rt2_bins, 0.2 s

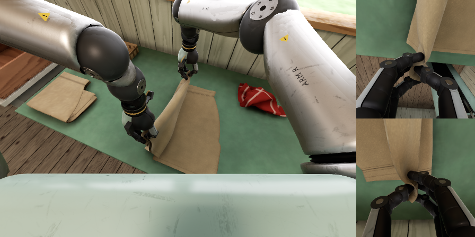R 675 -45 111, -1 0 -100, 34 94 0, 2, tips 0 -11 144, 23 -4 143, 0 9 147, -23 -3 143. L 308 116 175, -9 3 -100, -35 -94 0, 0, tips 0 6 143, 23 5 143, 0 -12 149, -23 8 140. Base. Head 0 60. Camera 122 1 620, 49 0 -87, 0 -100 0

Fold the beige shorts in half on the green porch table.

0 126 123 123 128 128 128 255 128 128 128 128 128 128 128 128 128 128 128 128 124 119 119 128 127 128 255 128 128 128 128 128 128 128 128 128 128 128 128 128 128 128 128 128
